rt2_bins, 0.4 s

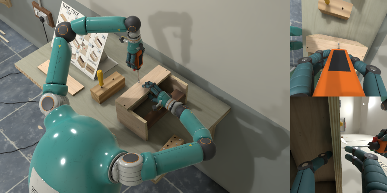R 505 95 160, -3 100 2, -1 -2 100, 31, tips 0 -25 145, 12 23 147, -12 23 147. L 503 150 310, 3 -1 -100, 99 16 3, 35, tips 0 26 145, 12 -26 146, -12 -26 145. Base. Camera -421 -826 1605, 46 46 -76, 68 -73 -3

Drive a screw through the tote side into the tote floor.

0 128 128 128 128 128 128 192 128 128 128 128 128 128 128 128 128 128 128 126 128 128 128 215 128 128 128 128 128 128 128 127 129 128 128 128
